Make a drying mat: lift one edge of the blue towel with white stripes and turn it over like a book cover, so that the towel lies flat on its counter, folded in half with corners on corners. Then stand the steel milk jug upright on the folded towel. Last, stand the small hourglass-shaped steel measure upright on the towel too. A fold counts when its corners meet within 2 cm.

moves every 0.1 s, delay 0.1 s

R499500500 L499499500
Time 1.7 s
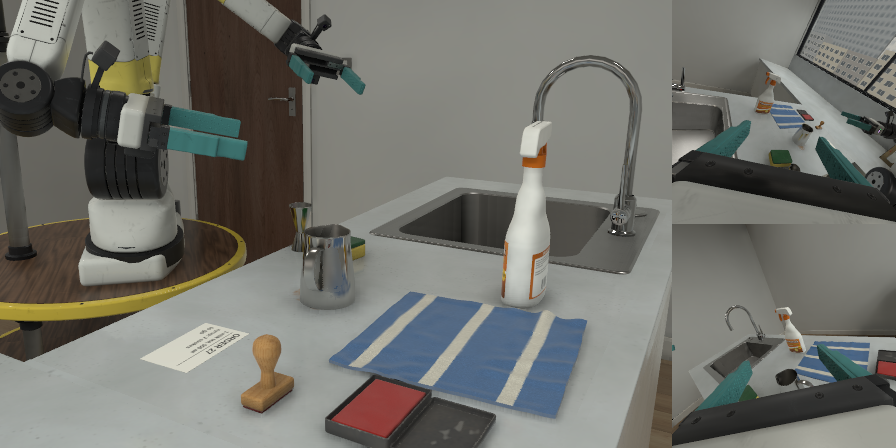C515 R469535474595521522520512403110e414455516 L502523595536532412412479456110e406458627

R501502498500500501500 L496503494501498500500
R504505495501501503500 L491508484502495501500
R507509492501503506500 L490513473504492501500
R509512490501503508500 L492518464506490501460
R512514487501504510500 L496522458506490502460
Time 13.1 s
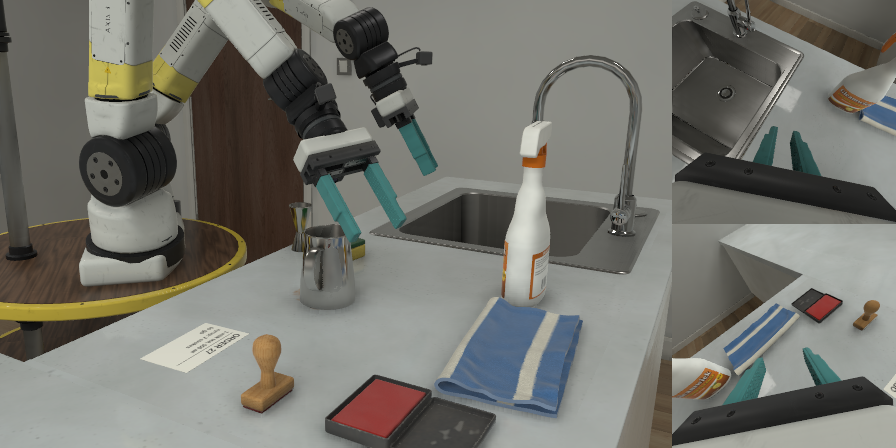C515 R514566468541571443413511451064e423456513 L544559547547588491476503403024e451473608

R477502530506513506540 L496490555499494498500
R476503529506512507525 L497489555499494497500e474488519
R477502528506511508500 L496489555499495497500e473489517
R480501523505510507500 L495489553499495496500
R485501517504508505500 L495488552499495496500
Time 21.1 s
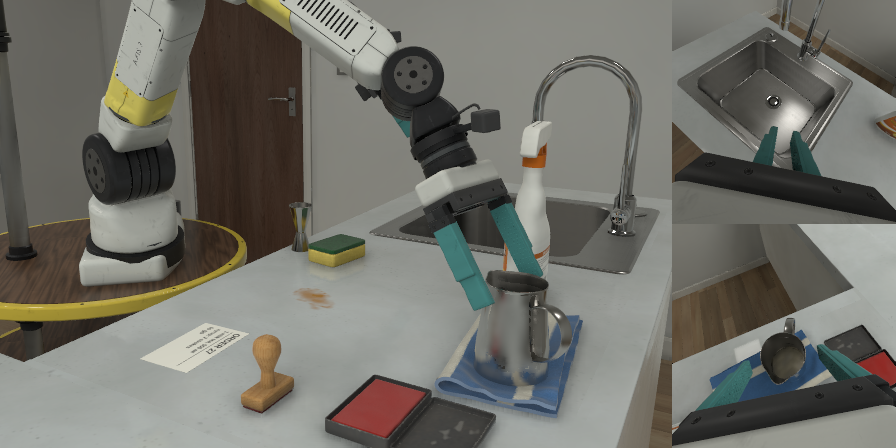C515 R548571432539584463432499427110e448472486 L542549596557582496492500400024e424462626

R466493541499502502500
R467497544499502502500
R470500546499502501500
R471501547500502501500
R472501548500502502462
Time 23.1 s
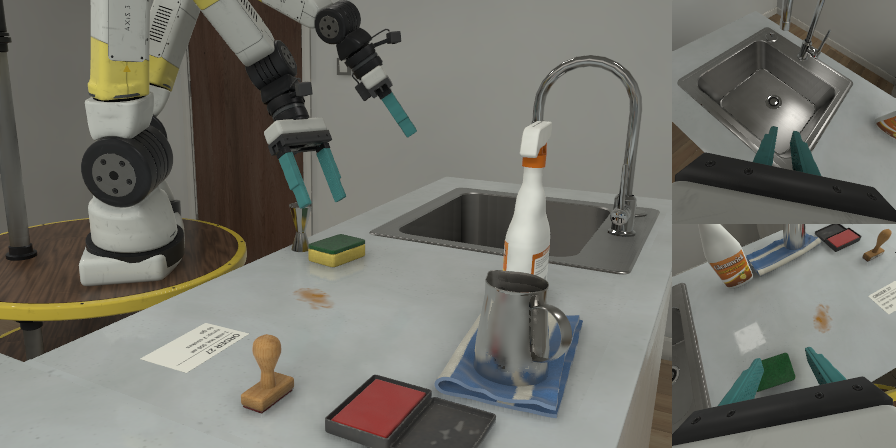C515 R493571538535584460427498432072e421455520 L542549597557582496492500400024e425462626

R479500542502500500500
R483499534
R488499522
R494500509
R498500502501500500500
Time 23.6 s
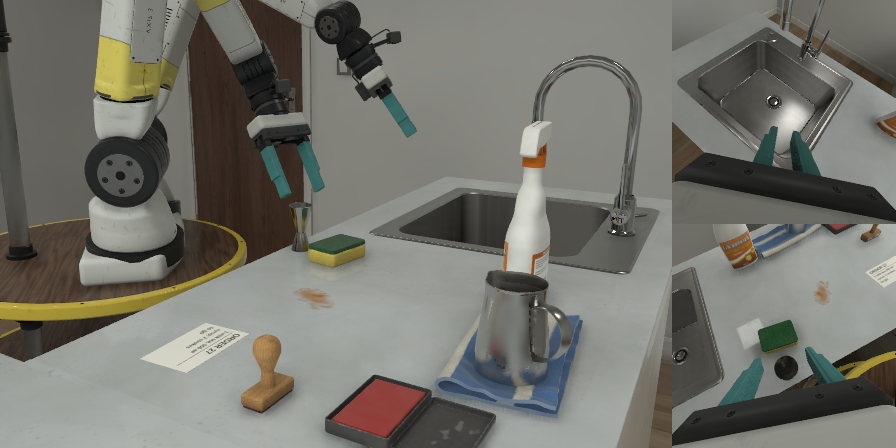C515 R486571553536585461427499432072e427456522 L542549597557582496492500400024e425462626

hold
hold
R502511498e519504498
R504523497501500501500
R503526497
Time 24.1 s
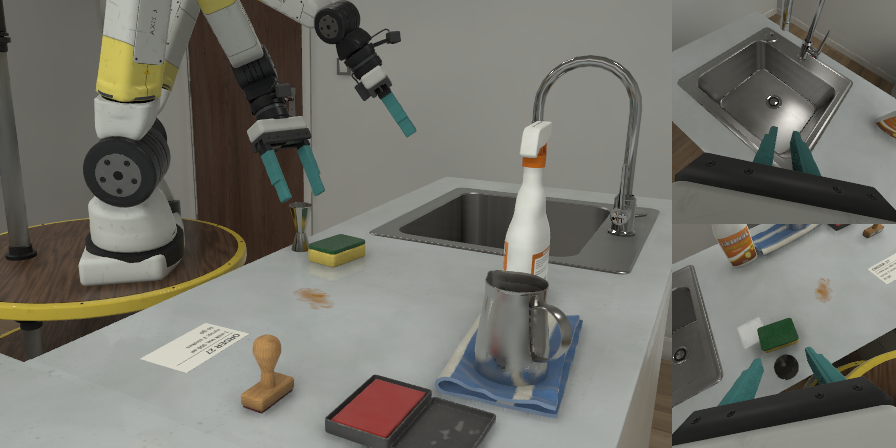C515 R487576552535586462426500432072e434457522 L542549597557582496492500400024e425462626

R500521498500499500466
R499514499
R499508500
hold
hold
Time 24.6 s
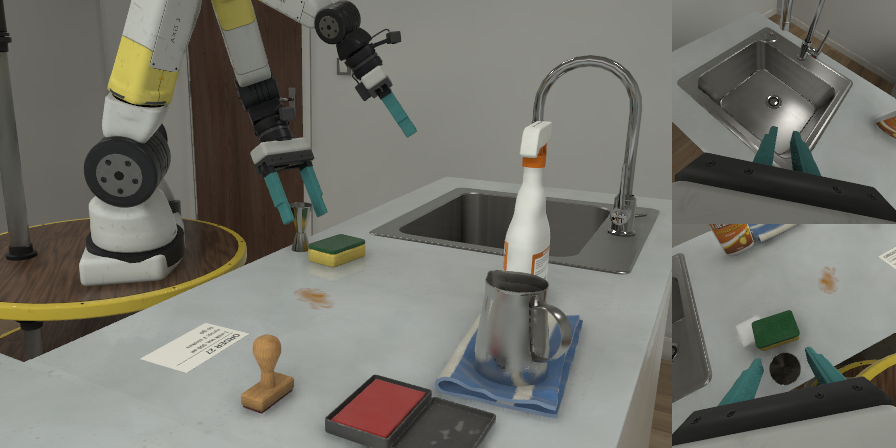C515 R487584552535586462427500432070e443460522 L542549597557582496492500400024e424462626

hold
hold
R499499500500500500494
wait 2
R500486498
R501472494
R506467482
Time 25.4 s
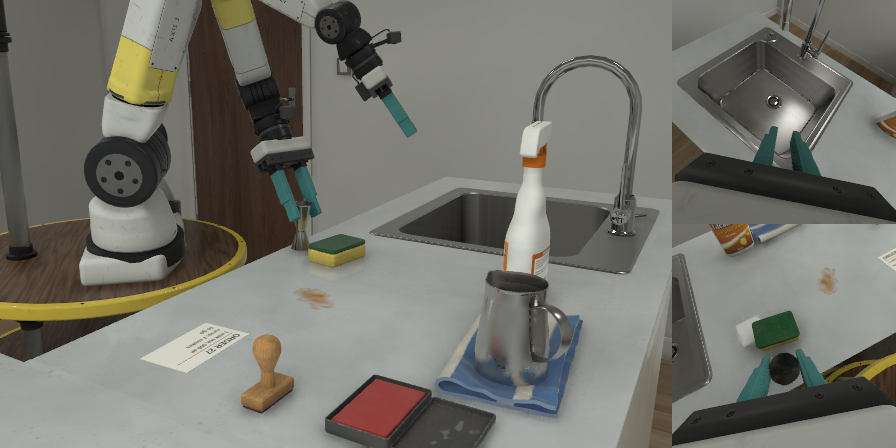C515 R488581552535586462427500432041e440459522 L542549597557582496492500400024e425462626

R514468470
R521475460
R525483456
R528489455500499499500
R529493455
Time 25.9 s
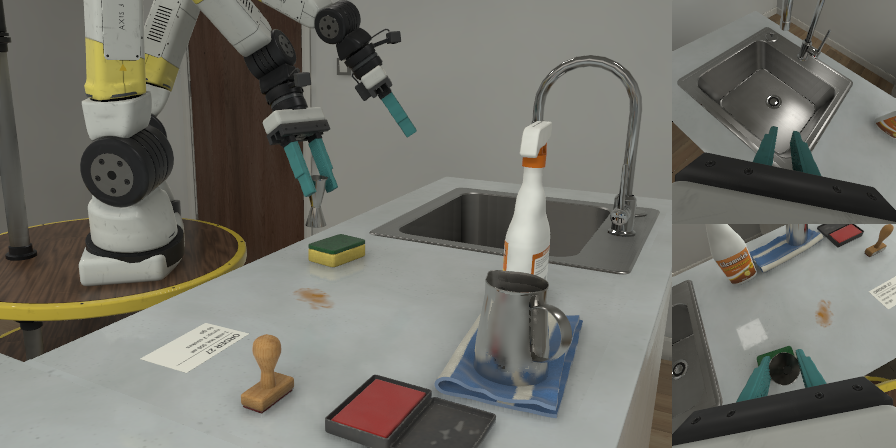C515 R498566532535586463427500432041e414455521 L542549597557582496492500400024e425462627

R530495455499498499500
R531497456
R532499457499498499500
R533500457499497500500
R534501458500496500500
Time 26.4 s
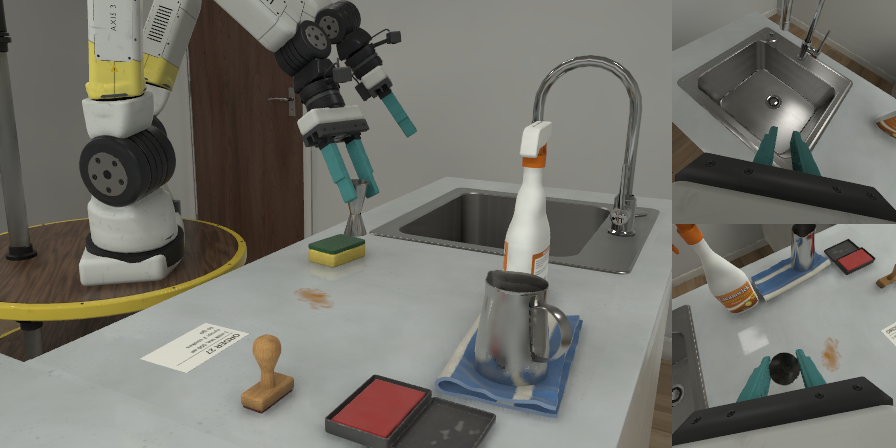C515 R514565511536586464429500430041e419455518 L542549596557582496492500400024e425462626

R534502459500496499500
R535502459499496499500
R535503460499495499500
R536504461500495500500
R537504462500495500500
